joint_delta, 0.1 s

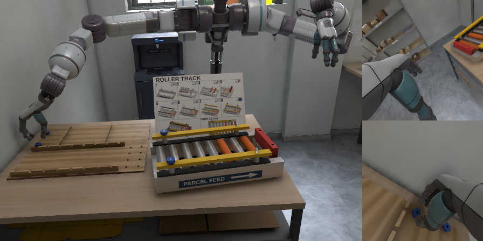R joints 114 79 -122 70 60 -63 98, 583 -907 916, 3 0 -100, 0 -100 0, 35, tips 21 31 153, 34 86 154, 9 86 155. L joints 37 69 5 135 66 -94 40, 524 378 1180, 0 0 -100, -100 0 0, 119, tips 21 14 152, 30 -130 154, 6 -130 154. Torso joints 511. Base. Camera 1812 -271 1512, -91 1 -42, 4 100 -5

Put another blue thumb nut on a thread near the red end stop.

R481491498492497513519499t500500500i500500500m500500500 Lt500500500i500500500 B500500500
